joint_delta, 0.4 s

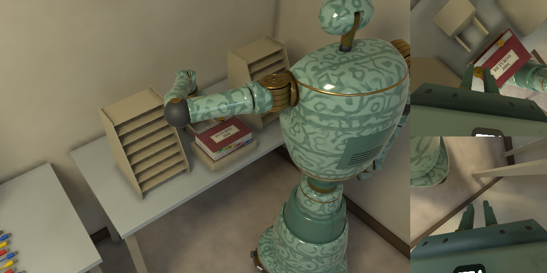R joints 13 33 -112 64 -29 -59 -111, 134 -280 592, 52 1 -85, 85 1 52, 22. L joints 85 88 -97 114 -108 68 -36, 397 404 1030, 24 -23 -94, -67 -75 1, 22. Torso joints 426. Base. Camera -808 738 2041, 70 -21 -69, -34 -94 -6

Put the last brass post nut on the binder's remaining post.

L411449457535347368826478
